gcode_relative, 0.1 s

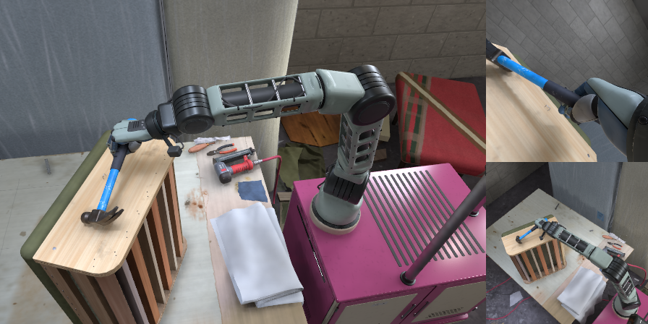R 961 44 541, 41 -6 -91, 91 -9 41, 0, tips 11 47 99, 17 38 102, 2 41 103, -10 41 100, -23 48 91. Camera 826 672 1167, -17 -67 -73, -98 19 5

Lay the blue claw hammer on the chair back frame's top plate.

G91 G1 X-1.8 Y1.1 Z-3.7 A1.1 B1.9 C-0.5 S0.0
M100 (thumb) -3.0 -10.0 6.0
M100 (index) 1.0 7.6 4.9
M100 (middle) -1.0 3.0 2.0
